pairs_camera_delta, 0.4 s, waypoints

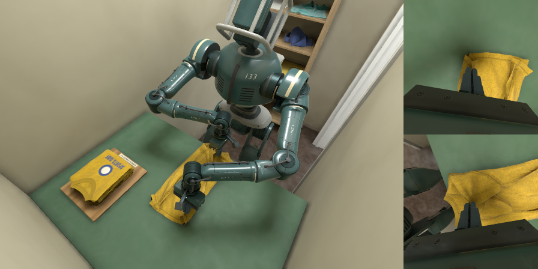R 80 87 979, -2 69 72, -58 58 -57, 2. L -58 291 805, -14 79 59, -80 -44 40, 2. Base. Camera 1633, 3 -68 -73

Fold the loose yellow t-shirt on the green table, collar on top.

R: position x=-14 y=-10 z=-8 rotation rx=-1.0 ry=-0.7 rz=-2.8 grip=-2 | L: position x=-15 y=-7 z=+7 rotation rx=-2.1 ry=+2.1 rz=-2.0 grip=-2 | base forward=+1 left=+0 turn_left=+0.0
